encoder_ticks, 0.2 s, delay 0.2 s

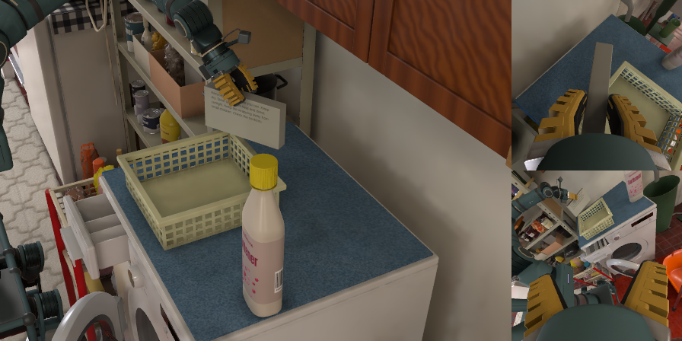R joints -3 20 -6 112 46 67 82, 475 -72 343, -9 86 -50, 92 -12 -38, 87. L joints -60 -53 -88 105 88 -41 29, 367 686 221, 54 34 -77, 53 -85 0, 29. Torso joints 172. Camera 1566 104 941, -73 37 -57, 45 89 0
2015,2271,1981,3321,2574,2806,2981,87,1366,1445,1052,3244,3048,1583,2381,29,172

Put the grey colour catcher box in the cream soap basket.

2015,2271,1981,3322,2574,2805,2981,87,1341,1387,1085,3241,3166,1564,2119,26,172
